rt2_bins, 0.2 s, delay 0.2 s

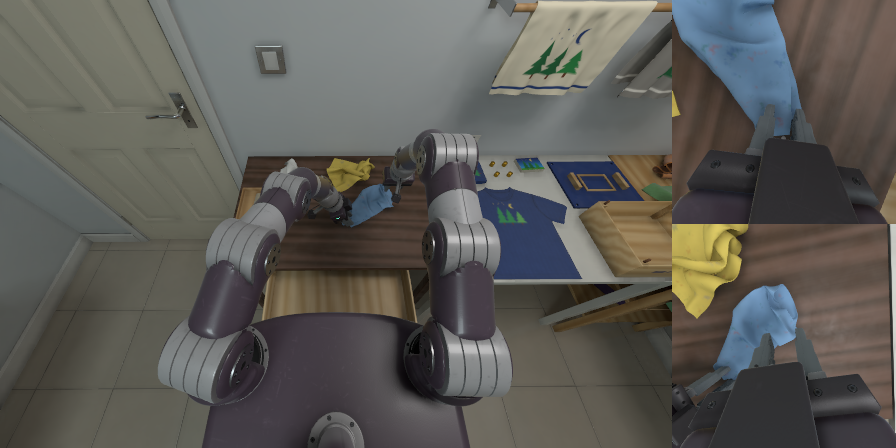R 640 -202 893, 34 0 -94, -2 -100 0, 31. L 562 -46 802, 11 -42 -90, -99 -11 -7, 26. Base. Head 0 57. Camera 14 -1 1628, 54 0 -84, 0 -100 0

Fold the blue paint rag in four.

0 128 128 128 128 128 128 171 127 128 128 128 128 128 186 128 128 128 128 128
